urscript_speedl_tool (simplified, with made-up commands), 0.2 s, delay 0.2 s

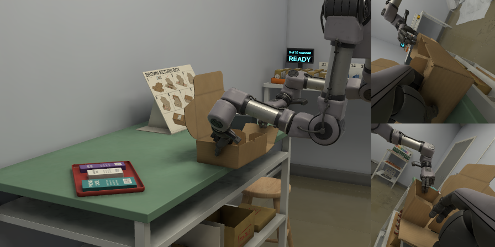R 332 452 2077, -28 89 -36, -66 -45 -61, 62, tips 15 8 125, 24 85 126, 5 85 126, -11 40 66, -27 38 59. L 113 483 1794, -35 87 34, -53 11 -84, 3, tips 13 -48 121, 22 -66 124, 5 -67 124, -12 -43 55, -28 -40 51. Base. Camera 1379, 0 21 98, 100 0 0

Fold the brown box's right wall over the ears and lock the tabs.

right: speedl(in_tool([0.042, 0.161, -0.052, 0.00, 0.00, 0.00]), a=5)
right: rq_move(90)
right: set_thumb([0.000, 0.000, 0.000])
right: set_index([0.000, 0.000, 0.000])
right: set_middle([0.000, 0.000, 0.000])
right: set_ring([0.000, 0.000, 0.000])
right: set_little([0.000, 0.000, 0.000])
left: speedl(in_tool([0.000, 0.000, 0.000, 0.00, 0.00, 0.00]), a=5)
left: rq_move(255)
left: set_thumb([0.000, 0.000, 0.000])
left: set_index([0.000, 0.000, 0.000])
left: set_middle([0.000, 0.000, 0.000])
left: set_ring([0.000, 0.000, 0.000])
left: set_little([0.000, 0.000, 0.000])
set_base([0.000, 0.000, 0.00])
